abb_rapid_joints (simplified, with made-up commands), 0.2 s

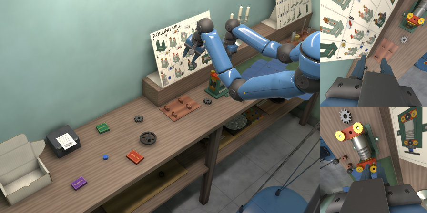R joints -9 49 54 1 -103 -71, 687 -118 173, -1 1 -100, 98 -18 -1, 19. L joints -4 43 90 0 -111 -69, 696 176 317, 39 -2 -92, -88 -30 -36, 44. Torso joints 757. Base. Camera -272 1177 1224, 57 -48 -67, -64 -77 1
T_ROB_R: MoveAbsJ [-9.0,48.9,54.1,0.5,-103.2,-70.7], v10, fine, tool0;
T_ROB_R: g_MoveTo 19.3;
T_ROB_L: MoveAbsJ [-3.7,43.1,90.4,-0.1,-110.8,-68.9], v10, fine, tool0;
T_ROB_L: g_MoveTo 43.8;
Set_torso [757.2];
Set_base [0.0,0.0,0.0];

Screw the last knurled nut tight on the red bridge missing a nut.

T_ROB_R: MoveAbsJ [-9.0,48.9,53.9,0.4,-102.9,-70.6], v10, fine, tool0;
T_ROB_R: g_MoveTo 0.5;
T_ROB_L: MoveAbsJ [-3.7,43.1,90.4,0.0,-110.8,-68.9], v10, fine, tool0;
Set_base [0.0,0.1,0.0];
